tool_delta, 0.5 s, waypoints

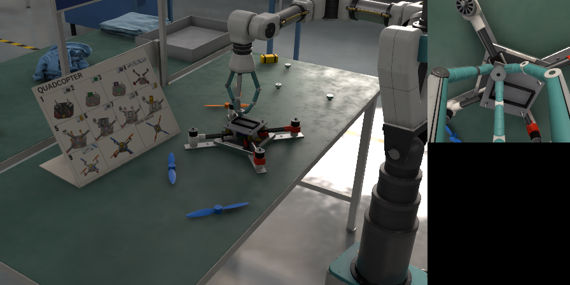R 87 731 1523, 0 100 0, 71 0 -70, 18, tips 0 -16 198, 13 8 198, -13 9 199. Base. Camera 817, 0 49 87, 100 0 0

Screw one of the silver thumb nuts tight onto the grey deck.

R500500500500500645485t500513496i486490495m514488494
